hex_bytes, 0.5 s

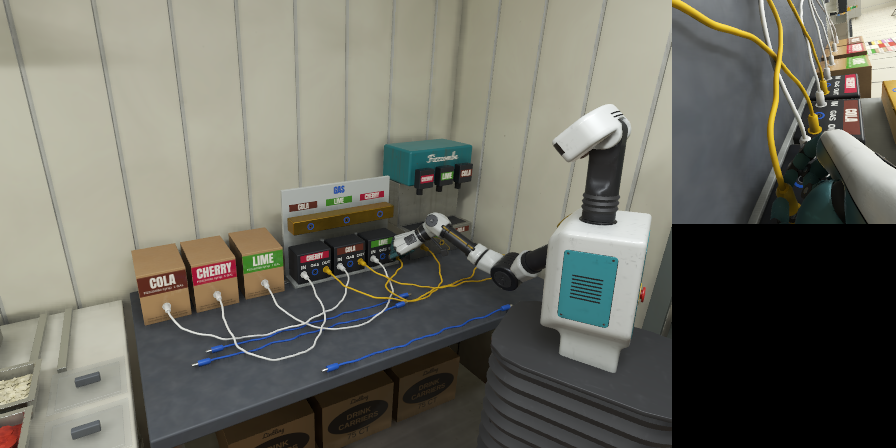R 230 712 1514, -32 78 55, -86 0 -50, 4, tips 19 33 106, 18 59 108, 7 46 62, -10 43 56, -22 42 51. Base. Camera 753, 0 35 94, 100 0 0

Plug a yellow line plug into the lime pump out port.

8028038147FE808801FFF80985C7C880F7B67CB800800800800800800800800800800800800
